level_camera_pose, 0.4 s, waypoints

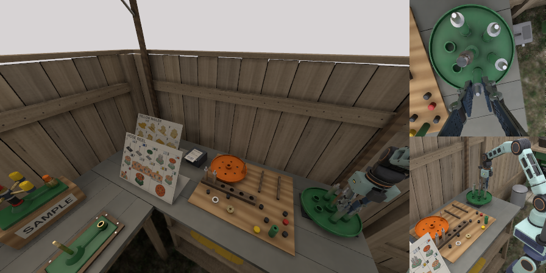R 596 575 301, 0 100 0, 91 0 -42, 20. Base. Camera 727, 0 57 82, 100 0 0
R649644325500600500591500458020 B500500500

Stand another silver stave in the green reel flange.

R649645325500600500591500458000
